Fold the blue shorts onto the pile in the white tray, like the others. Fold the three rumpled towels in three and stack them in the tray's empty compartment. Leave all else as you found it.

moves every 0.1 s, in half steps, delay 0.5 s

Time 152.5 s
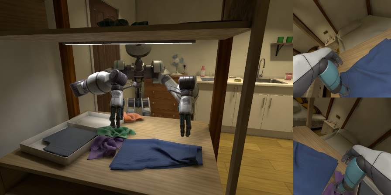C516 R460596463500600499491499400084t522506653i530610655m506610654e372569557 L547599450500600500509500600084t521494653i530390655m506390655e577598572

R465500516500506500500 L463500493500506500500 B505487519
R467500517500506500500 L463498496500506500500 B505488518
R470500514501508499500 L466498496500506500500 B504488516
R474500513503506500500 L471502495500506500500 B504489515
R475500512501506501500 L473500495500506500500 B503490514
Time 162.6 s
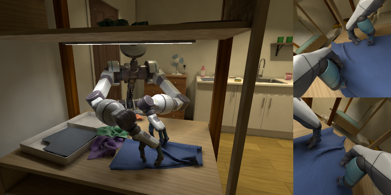C516 R503637433502600499596498471041t521527653i530588654m506588654e411585528 L515635476502600498429503570039t521472653i530413654m506413655e571605581

Ri500495500m500495500 Lt500493500i500505500m500506500
Rt500506500i500494500m500495500 L503510497t500495500i500505500
R499510499t501507500i500494500m500495500 Lt500494500i500505500m500505500
Rt501507500i500493500m500495500 Lt500499499i500505500m500506499
R500512497t501508499i500493499m500495500 Li500506500m500506499
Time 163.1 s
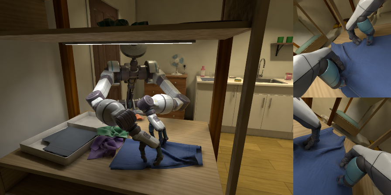C516 R503637433502600499596498471032t521529654i530582655m506582654e412585528 L515635477502600497429503570028t521468654i530420655m506419655e571605581

R500512497t500508499i500492499m500495500 Li500506500m500506500
Rt500503499i500492499m500495500 Li500507500m500505500
Rm500495500 Li500507499m500505500
Ri500494500m500494500 Li500508499m500506499
Ri500493500m500494500 Li500507499m500506499
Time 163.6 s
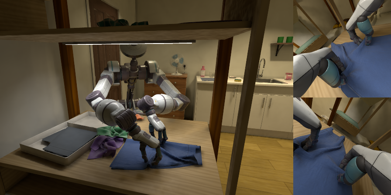C516 R503637433502600499596498471018t521536654i530574655m506574655e411585528 L515635476502600497429504570017t521465653i530428655m506427655e571605581

Ri500493499m500494499 Lm500506499
Ri500493498m500493499 Lm500506500
Rt501511498i500492497m500496498 Lt501490499i500506498m500503499
Rt502523494i499485494m500493496 L499512499t502477494i499513495m501506496
Rt504535488i498478490m501490494 Lt503466489i498519491m501510494
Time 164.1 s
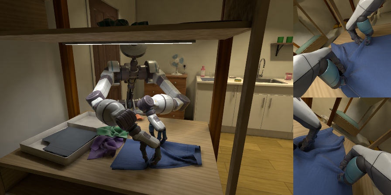C516 R504637433502600499596497472010t521536654i530567656m506567655e412585528 L515635476502600497429504570011t521466653i530436655m506434655e571605581

Rt504535486i498477489m501489494 L501510499t503468488i498519491m501509495
hold
R497514497t504534487 Lt503468488m501507497
Ri498477489m501488494
R497512497t505535486
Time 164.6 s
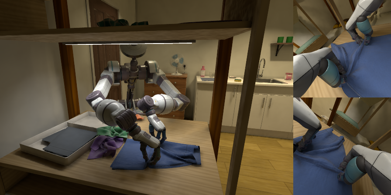C516 R504637433502600499596497472004t521539653i530562655m506564654e411585528 L515636476502600497429504570000t522461653i530442653m506439653e571605581

hold
hold
L500512497
hold
L501510499
R497512497
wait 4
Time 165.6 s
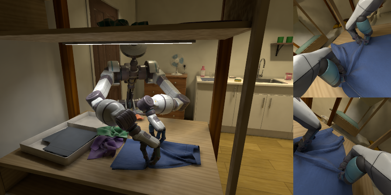C516 R504637433502600499596497472002t521540653i530561655m505563654e411585528 L515636477502600497429504570000t522459653i531442653m507443652e571605581

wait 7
R496494496501502499500 L503494497
R496476496 L503476497501502499500
R494460497 L501462499m500507497
R496452498499502499500 L500456500t503468488
R497450500499504499500 L499454501500502497500
R497454500 L500456500t503468487e503474489
R497454497501502499500 L500458500t503468487m500506496e503472489
R497456497501502499500 L501458499
R499454499500502500500 L500458500501502499500
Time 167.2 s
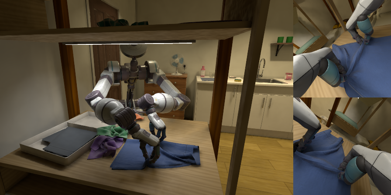C516 R503633433503600500596497471002t520540653i530561654m505563654e410584528 L516632476503600498430503571000t522459653i531442653m507444652e572604580

R497454500500502500500 L500458500
R496452498 L500456500501502499500
R497458500500502497500e490478495 L500460500
R500474500 L500474500
R499490499500502500500
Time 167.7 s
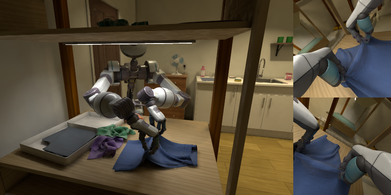C516 R503621432504600499595496468002t520540653i530561654m505563654e408579527 L516620476504600498430504572000t522458653i531441654m507444652e572598577

R500500500
hold
hold
hold
hold
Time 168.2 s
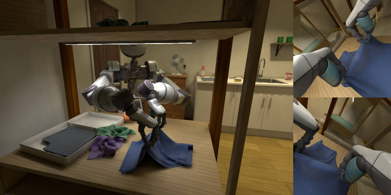C516 R502610432506600499594494467002t520540653i530561654m505563654e406574526 L516610476505600499431504573000t522458653i531441654m507444652e572593575

R497480500499500496500 L499480499497502494500
R493460498496502490500 L497460497496504490500e500468489
R490448498495504488500 L493448498496504487500
R489450500496504487500 L493450498496504487500
R492452500496502487500 L494452497498504489500
R490454498496502487500 L499452496496502490500
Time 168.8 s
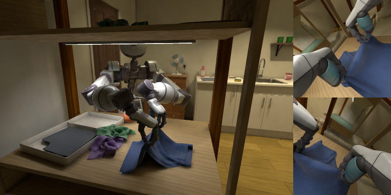C516 R502609432506600499594494466002t520540653i530561654m505563654e406574526 L516609476506600498432506573000t522458653i531441654m507444652e572592575

R492452500495504488500 L497452497495502488500
R492452500495504488500 L496452498496504487500e498462489
R492448500496504487500 L494450497496504487500e496460487
R490450498496502487500 L496450496496504487500e493462487
R490454498495502488500 L495454494495504488500e496466490
